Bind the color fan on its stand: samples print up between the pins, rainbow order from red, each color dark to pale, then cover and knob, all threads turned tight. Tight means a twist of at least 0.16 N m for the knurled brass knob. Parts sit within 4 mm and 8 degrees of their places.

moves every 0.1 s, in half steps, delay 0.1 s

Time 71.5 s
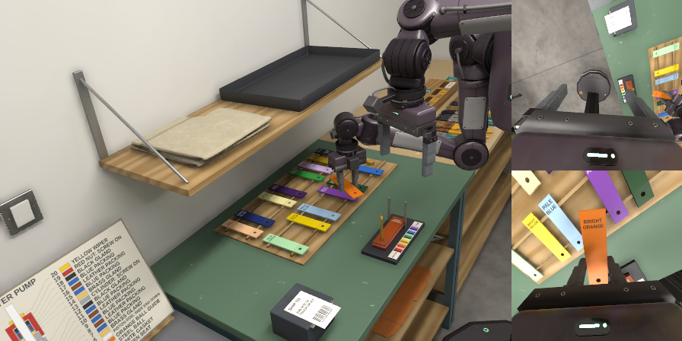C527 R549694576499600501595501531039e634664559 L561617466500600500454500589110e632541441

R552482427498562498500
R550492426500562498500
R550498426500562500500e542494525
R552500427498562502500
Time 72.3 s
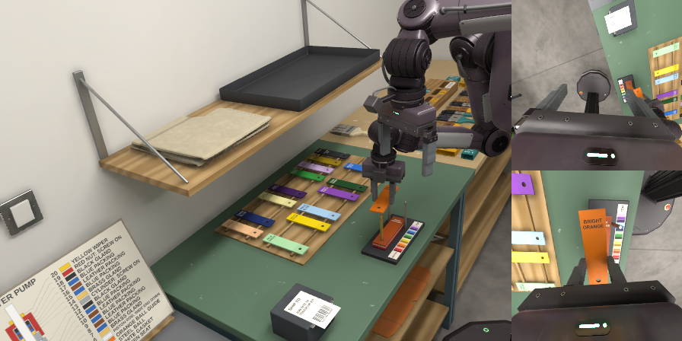C527 R569691545500600501584501446039e652661571 L561617466500600500454500589110e632541441

R511514486498512500500
R506506493500504500500
hold
hold
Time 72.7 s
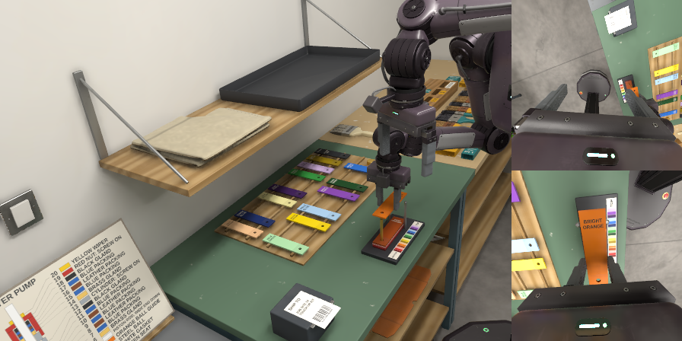C527 R571693543500600500579500439039e653661574 L560617466500600500454500589110e632541441

hold
R502500500
R502502500
R502506500
R502508500
R502510500
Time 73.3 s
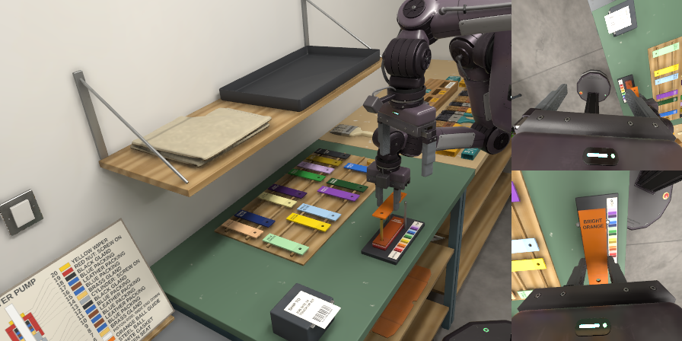C527 R571694543500600500579500439039e653661574 L560617466500600500454500589110e632541441

R502510500
R502510500
R502510498
R502510498
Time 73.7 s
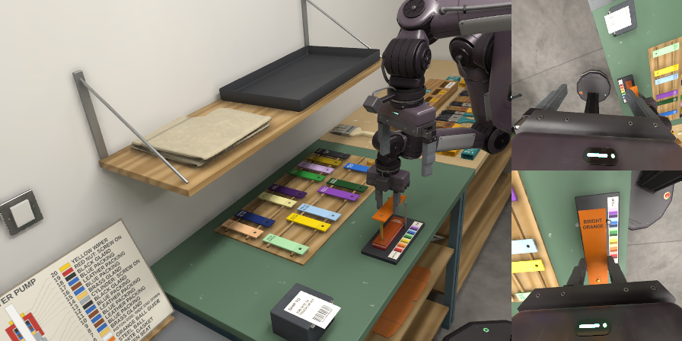C527 R570697543500600500579500439039e654660574 L560617466500600500454500589110e632541441

R502508500
R504506501
R504504499
hold
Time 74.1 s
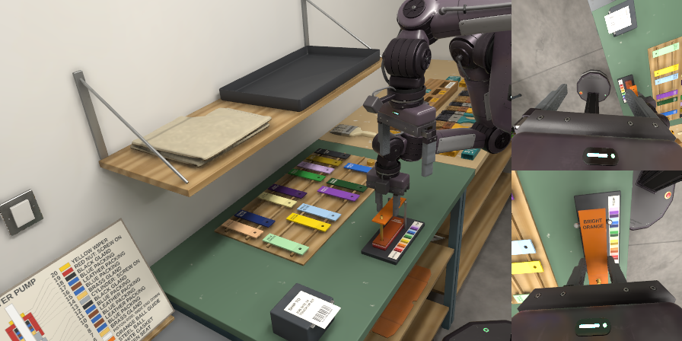C527 R570699543500600500579500439039e654660574 L560617466500600500454500589110e632541441

hold
R502518500
R502542500
R502558500
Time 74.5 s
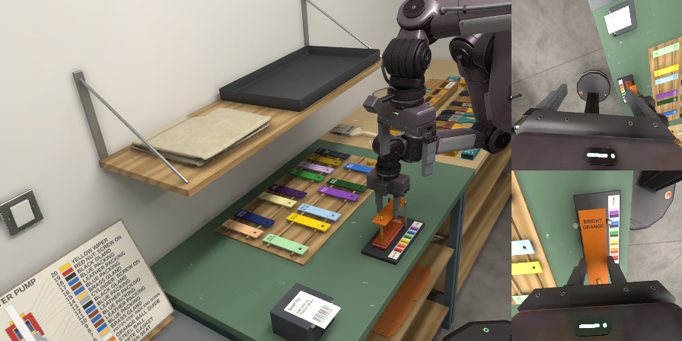C527 R571701543500600500579500439039e655660574 L560617466500600500454500589110e632541441

R502564500
R502554498
R502536498
R502518500
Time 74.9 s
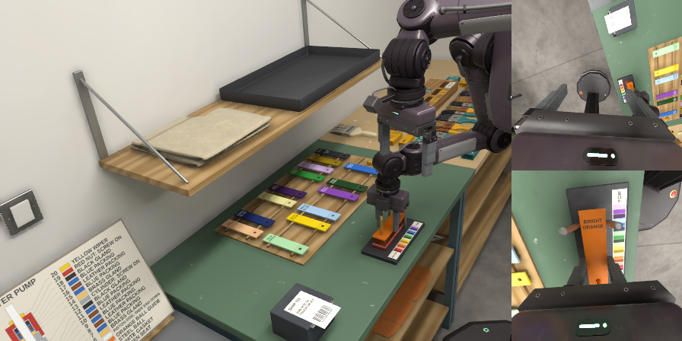C527 R571714543500600500579500439039e656660574 L560617466500600500454500589110e632541441

hold
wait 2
R502498498500500500510
R502498498500500500508
hold
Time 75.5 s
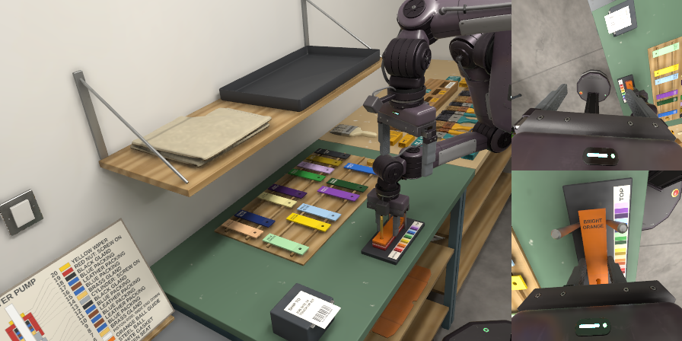C527 R571717543500600500579500439039e656660574 L561617466500600500454500589110e632541441

hold
hold
hold
R502488500
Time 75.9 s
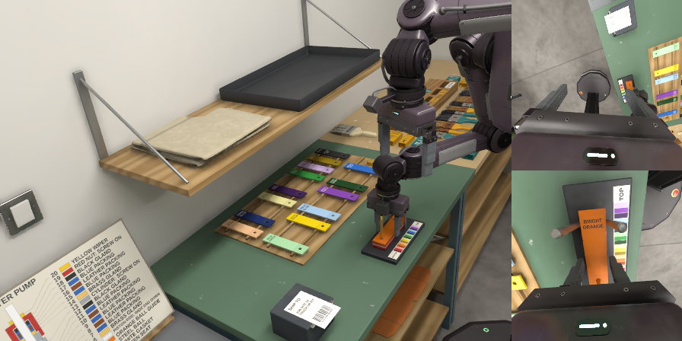C527 R571716543500600500579500439047e656660574 L560617466500600500454500589110e632541441

R500468502
R490462510
R471476523
R449488543500498500500
